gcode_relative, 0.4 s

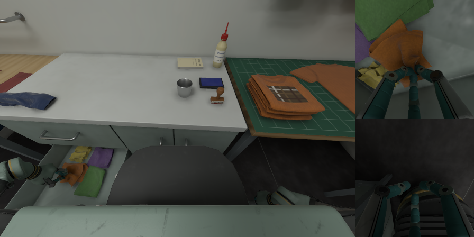R 132 -418 -20, 0 0 -100, -87 50 0, 24, tips 0 -20 147, 18 10 146, -17 10 147. L 259 647 39, 14 -1 -99, -99 4 -14, 2, tips 0 8 150, 4 -8 147, -6 -7 147. Base. Head 0 52. Camera 97 0 762, 62 0 -79, 0 -100 0

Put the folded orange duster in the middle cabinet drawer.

T1 G91 G1 X0.0 Y0.0 Z0.0 A0.0 B0.0 C0.0 S24.1
T2 G91 G1 X-4.9 Y2.2 Z-9.3 A0.0 B0.0 C0.0 S9.7
